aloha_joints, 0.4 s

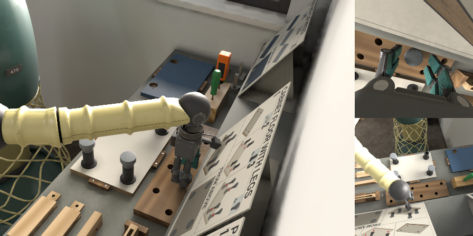R joints 94 11 88 66 94 91 -141, 895 83 94, 0 0 -100, 27 -96 0, 66. Torso joints 548. Camera 1275 -552 894, -43 64 -63, 79 61 9
[1.648, 0.195, 1.539, 1.145, 1.646, 1.583, -2.462, 0.59, 0.548]

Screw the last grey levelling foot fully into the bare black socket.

[1.629, 0.196, 1.528, 1.147, 1.636, 1.561, -2.464, 0.23, 0.548]
